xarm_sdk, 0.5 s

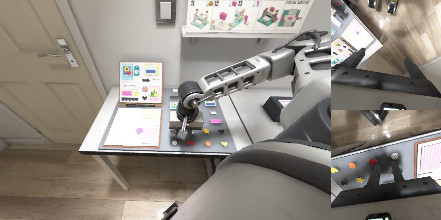R 293 -259 854, 0 0 -100, 60 80 1, 31. L 388 110 1228, 0 0 -100, 0 100 0, 110. Base. Head -35 46. Camera 106 -46 1287, 57 -40 -72, -57 -82 0
right.set_servo_cartesian([292.7, -259.5, 853.5, 179.7, 0.1, 143.1])
right.set_gripper_position(241)
left.set_servo_cartesian([388.5, 110.4, 1228.3, -179.9, 0.0, -179.9])
left.set_gripper_position(850)
base.move(0.0, 0.0, 0.0)
head.move(-34.9, 46.1)

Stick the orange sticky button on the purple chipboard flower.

right.set_servo_cartesian([220.5, -332.6, 844.5, 180.1, 0.1, 143.2])
left.set_servo_cartesian([388.4, 110.4, 1228.3, -180.0, 0.1, -179.9])
base.move(-0.1, 0.1, 0.0)
